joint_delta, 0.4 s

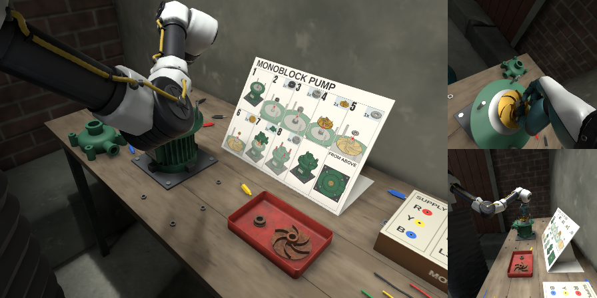R joints 25 37 84 66 -90 -54, 496 -378 202, 0 0 -100, 55 83 0, 2, tips 18 33 106, 19 58 107, 6 44 72, -10 40 64, -21 39 58. Torso joints 443. Base. Camera -315 -439 592, 82 -9 -57, -12 -99 -1

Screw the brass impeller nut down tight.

R369482672241650986498t500509496i501491496m500500496r500500495l501501497 B500500500
